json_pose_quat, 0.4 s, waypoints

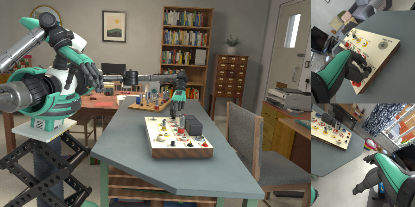R 342 -328 289, 1 0 -100, 100 0 1, 96, tips 15 -12 123, 21 106 124, 4 106 125, -13 107 122, -28 104 102. L 621 182 76, -1 -1 -100, 10 99 -1, 18, tips 17 -29 125, 25 -63 126, 6 -61 125, -10 -42 56, -22 -41 51. Base. Camera 684 -1038 433, -13 96 -24, 99 15 5
{"right": {"position": [0.342, -0.328, 0.289], "rotation": [0.003, 0.707, 0.707, 0.002], "gripper": 0.096, "thumb": [0.015, -0.012, 0.123], "index": [0.021, 0.106, 0.124], "middle": [0.004, 0.106, 0.125], "ring": [-0.013, 0.107, 0.122], "little": [-0.028, 0.104, 0.102]}, "left": {"position": [0.621, 0.182, 0.076], "rotation": [0.005, -0.052, -0.999, 0.006], "gripper": 0.018, "thumb": [0.017, -0.029, 0.125], "index": [0.025, -0.063, 0.126], "middle": [0.006, -0.061, 0.125], "ring": [-0.010, -0.042, 0.056], "little": [-0.022, -0.041, 0.051]}, "base": [0.000, 0.000, 0.000]}

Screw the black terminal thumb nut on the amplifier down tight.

{"right": {"position": [0.341, -0.327, 0.289], "rotation": [0.000, 0.707, 0.707, 0.000]}, "left": {"position": [0.621, 0.183, 0.076], "rotation": [0.005, 0.327, -0.945, 0.000], "gripper": 0.022, "thumb": [0.016, -0.028, 0.124], "index": [0.024, -0.065, 0.126], "middle": [0.006, -0.065, 0.125], "ring": [-0.010, -0.041, 0.065], "little": [-0.021, -0.039, 0.058]}, "base": [0.000, 0.000, 0.001]}
